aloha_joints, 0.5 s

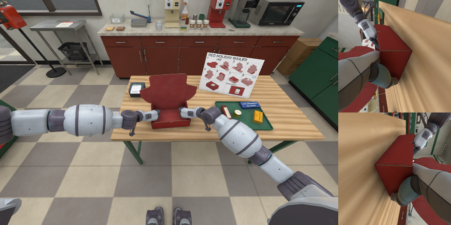R joints 30 39 -39 104 46 -33 -73, 689 -124 35, 79 -3 -61, 1 100 -3, 4, tips 20 43 153, 30 67 152, 7 69 155. L joints 79 51 -108 109 -11 -28 24, 661 130 31, 75 12 -65, -13 99 3, 7, tips 21 -54 153, 30 -83 153, 6 -80 154. Torso joints 544. Base. Head 0 52. Camera 135 0 716, 62 0 -79, 0 -100 0
[1.372, 0.893, -1.878, 1.907, -0.189, -0.483, 0.411, 0.06, 0.021, -0.054, 0.153, 0.030, -0.083, 0.153, 0.006, -0.080, 0.154, 0.522, 0.676, -0.676, 1.822, 0.802, -0.581, -1.268, 0.04, 0.020, 0.043, 0.153, 0.030, 0.067, 0.152, 0.007, 0.069, 0.155, 0.544, 0.000, 0.000, 0.000, 0.001, 0.908]

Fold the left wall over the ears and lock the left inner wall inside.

[1.350, 0.893, -1.863, 1.903, -0.223, -0.482, 0.418, 0.12, 0.021, -0.049, 0.152, 0.030, -0.088, 0.153, 0.006, -0.085, 0.154, 0.521, 0.675, -0.676, 1.820, 0.802, -0.578, -1.269, 0.09, 0.020, 0.039, 0.153, 0.032, 0.072, 0.153, 0.007, 0.073, 0.155, 0.544, 0.000, 0.000, 0.000, 0.002, 0.908]
